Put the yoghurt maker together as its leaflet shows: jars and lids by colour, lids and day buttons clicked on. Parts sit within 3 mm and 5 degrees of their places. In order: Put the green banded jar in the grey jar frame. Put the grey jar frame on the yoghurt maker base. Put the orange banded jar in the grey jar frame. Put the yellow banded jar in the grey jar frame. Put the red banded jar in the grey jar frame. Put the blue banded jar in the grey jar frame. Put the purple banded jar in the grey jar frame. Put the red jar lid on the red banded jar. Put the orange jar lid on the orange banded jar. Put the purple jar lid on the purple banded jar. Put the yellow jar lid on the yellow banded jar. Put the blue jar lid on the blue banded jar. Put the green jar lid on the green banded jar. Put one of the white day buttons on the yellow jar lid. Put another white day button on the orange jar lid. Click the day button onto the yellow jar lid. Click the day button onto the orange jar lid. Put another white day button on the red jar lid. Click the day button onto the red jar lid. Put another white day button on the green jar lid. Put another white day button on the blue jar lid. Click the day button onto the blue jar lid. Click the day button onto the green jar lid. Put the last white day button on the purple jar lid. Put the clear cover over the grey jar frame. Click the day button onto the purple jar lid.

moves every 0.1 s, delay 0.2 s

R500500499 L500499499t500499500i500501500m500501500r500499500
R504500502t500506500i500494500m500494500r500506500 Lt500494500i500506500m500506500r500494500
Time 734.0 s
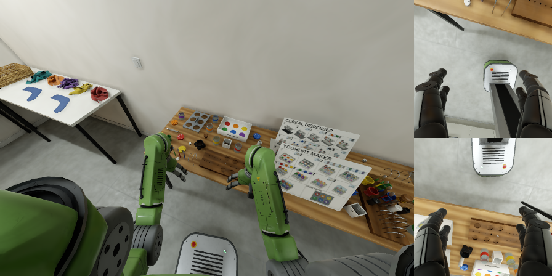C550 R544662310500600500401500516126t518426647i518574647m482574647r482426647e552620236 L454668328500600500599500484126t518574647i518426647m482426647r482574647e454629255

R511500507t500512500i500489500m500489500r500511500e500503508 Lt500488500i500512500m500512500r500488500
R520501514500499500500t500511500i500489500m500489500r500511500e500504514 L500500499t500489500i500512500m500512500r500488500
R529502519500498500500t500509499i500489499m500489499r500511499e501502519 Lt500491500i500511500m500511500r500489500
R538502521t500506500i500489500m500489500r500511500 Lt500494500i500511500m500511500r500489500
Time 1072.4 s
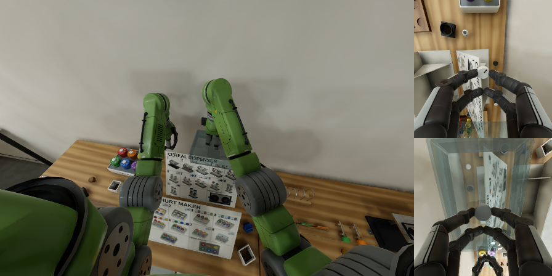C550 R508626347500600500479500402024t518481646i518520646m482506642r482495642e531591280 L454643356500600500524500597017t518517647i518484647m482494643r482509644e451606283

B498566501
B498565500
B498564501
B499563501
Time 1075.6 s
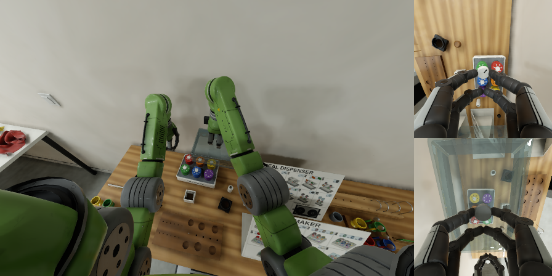C550 R514624349500600500479500402024t518481646i518520646m482506642r482495642e538589280 L458645355500600500530500595017t518517647i518484647m482494643r482509644e456609281

R557503501 L537533481500517500500
R558504498 L539534481500518500500
R559506496e522508496 L539533481500518500500e505513494
R558506495e513505499 L539532480500518499500e507517486
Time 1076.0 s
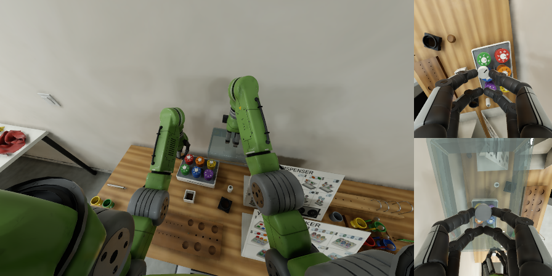C550 R535626350499600500479500402024t518481646i518520646m482506642r482495642e546590278 L471659348500600500551500586017t518517647i518484647m482494643r482509644e459619274

R558505493e521508496 L539532480501518499500
R558503491e521508497 L539532480501518499500e504513493
R558502490 L537530482500517499500
R558499489e512498500 L524519487500511499500e504511496
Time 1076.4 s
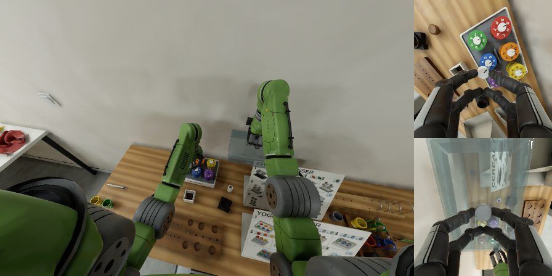C550 R556627349499600500479500402024t518481646i518520646m482506642r482495642e553592277 L486670342500600500569501572017t518517647i518484647m482494643r482509644e461623270

R557496488e521496498 L511509494
R556493487e522495498 L506504497501503499500
R555491486 L509508495501505499500
R555490484 L517515492500508499500
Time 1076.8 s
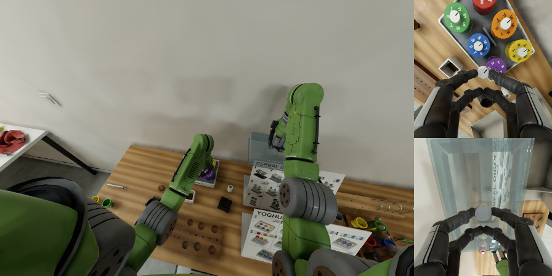C550 R583627345499600500479500402024t518481646i518520646m482506642r482495642e564592275 L497679337500600500580500560017t518517647i518484647m482494643r482509644e463627268

R555489481 L522518491500509500500
R554490478 L516513493500507500500
R550491477e522496497 Le502501501
R536493482e517497497
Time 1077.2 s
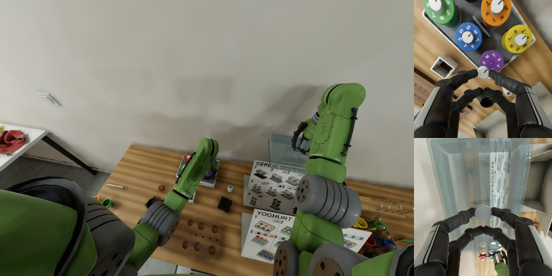C550 R607624338499600500479500402024t518481646i518520646m482506642r482495642e574588274 L504685334500600500587500550017t518517647i518484647m482494643r482509644e465629268

R523495487e511499499
R521498487e510500498
R525502484
R518501488
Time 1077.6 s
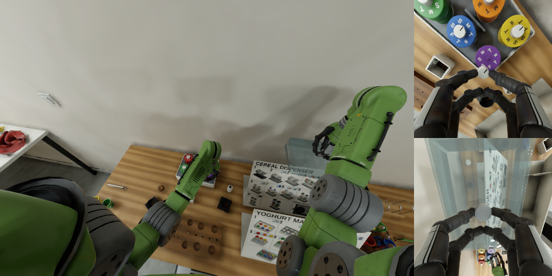C550 R621623332499600500480500402024t518481646i518520646m482506642r482495642e579587273 L504686334500600500587500549017t518517647i518484647m482494643r482509644e464629268

hold
R500498499
hold
R497497499
